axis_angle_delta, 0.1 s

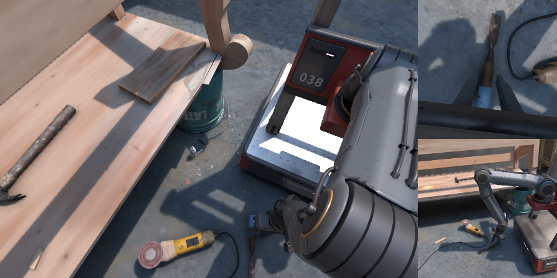R 521 -89 48, 24 -18 -95, 37 -89 26, 42. Camera 687 -200 991, -43 -23 -87, -45 89 -1

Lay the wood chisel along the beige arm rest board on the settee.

position: 0.4 -0.5 -2.0; rotation: -0.12 -0.95 0.30 0.1
